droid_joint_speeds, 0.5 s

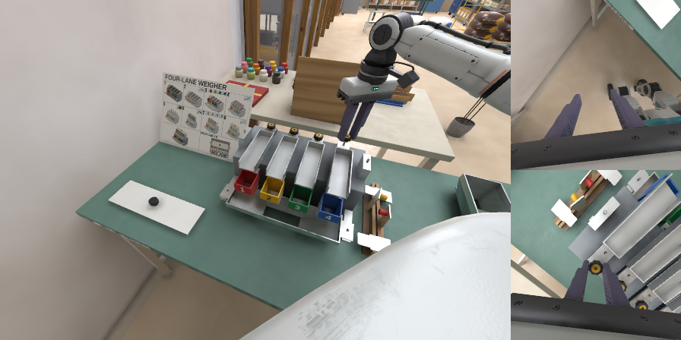R joints 88 75 -78 85 89 -99 -157, 445 -504 1005, 0 0 -100, 22 97 0, 28. L joints 128 78 -103 125 111 -106 49, 320 335 1091, 0 0 -100, 1 -100 0, 61. Torso joints 389. Base. Head -27 46. Camera 141 -37 1359, 61 -32 -72, -46 -89 0

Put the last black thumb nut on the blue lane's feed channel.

[-0.04, 0.01, -0.01, 0.01, 0.00, 0.04, 0.00, 0.83, 0.00, 0.00, 0.00, 0.00, 0.00, 0.00, 0.00, 0.52, 0.000, 0.000, 0.000, 0.000, 0.00, 0.00]
